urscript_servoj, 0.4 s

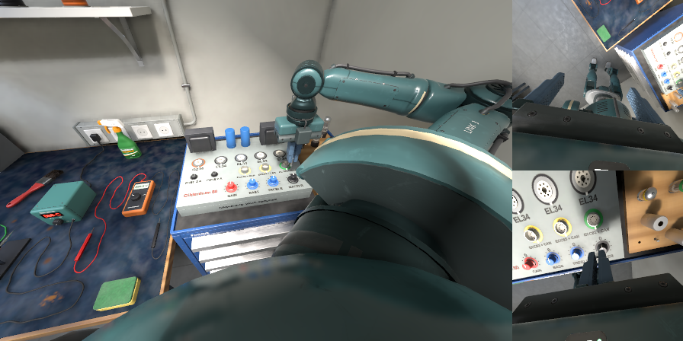R joints 82 108 -74 133 98 -95 64, 251 -422 138, 0 0 -100, -63 -77 0, 5. L joints 162 21 -125 75 -28 110 -137, 360 142 490, 0 0 -100, 0 -100 0, 110. Torso joints 488. Base. Head -49 44. Camera 82 -62 459, 46 -54 -70, -76 -65 0
servoj([1.4328, 1.8917, -1.2905, 2.3138, 1.7058, -1.6536, 1.1190]) # right
rq_move(243) # right
servoj([2.8286, 0.3667, -2.1744, 1.3008, -0.4963, 1.9155, -2.3843]) # left
rq_move(0) # left
set_torso([0.488])
set_base([0.000, 0.000, 0.0000])
set_head([-0.8629, 0.7753])

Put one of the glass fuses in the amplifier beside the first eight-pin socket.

servoj([1.4028, 1.4492, -1.2111, 2.1692, 1.6650, -1.7394, 1.4096]) # right
rq_move(241) # right
set_base([0.000, 0.000, -0.0002])
set_head([-0.8604, 0.7744])
